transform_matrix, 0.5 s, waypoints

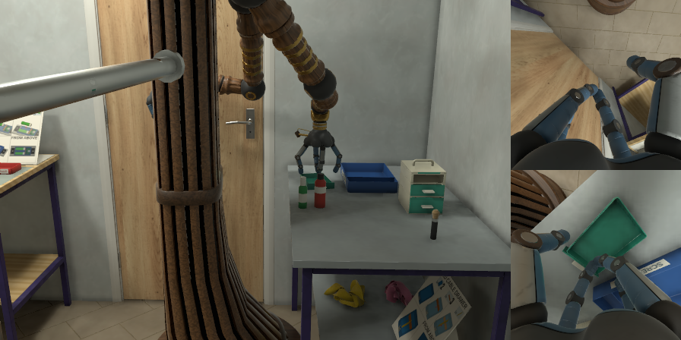R 391 393 873, 0 0 -100, 99 10 0, 130, tips 0 -75 179, 6 1 178, 0 75 179, -7 0 178. L -284 537 1040, 0 0 -100, -5 -100 0, 150, tips 0 85 178, 8 0 181, 0 -85 179, -4 0 181. Base. Camera 44 -1639 1460, 4 96 -28, 100 -4 -1
right matrix: -0.103 0.995 -0.001 0.391 0.995 0.103 0.003 0.393 0.003 -0.001 -1.000 0.873; gripper: 0.130; thumb: 0.000 -0.075 0.179; index: 0.006 0.001 0.178; middle: 0.000 0.075 0.179; ring: -0.007 0.000 0.178
left matrix: 0.999 -0.050 -0.001 -0.284 -0.050 -0.999 0.002 0.537 -0.002 -0.002 -1.000 1.040; gripper: 0.150; thumb: 0.000 0.085 0.178; index: 0.008 0.000 0.181; middle: 0.000 -0.085 0.179; ring: -0.004 0.000 0.181
base: 0.000 0.000 0.000

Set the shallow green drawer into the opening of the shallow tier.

right matrix: -0.103 0.995 -0.002 0.391 0.995 0.103 0.004 0.391 0.004 -0.001 -1.000 0.850; gripper: 0.120; thumb: 0.000 -0.070 0.179; index: 0.007 0.000 0.179; middle: 0.000 0.070 0.179; ring: -0.007 0.000 0.179
left matrix: 0.999 -0.050 -0.001 -0.284 -0.050 -0.999 0.002 0.537 -0.001 -0.002 -1.000 1.040; index: -0.044 0.000 0.135; ring: 0.046 0.000 0.135
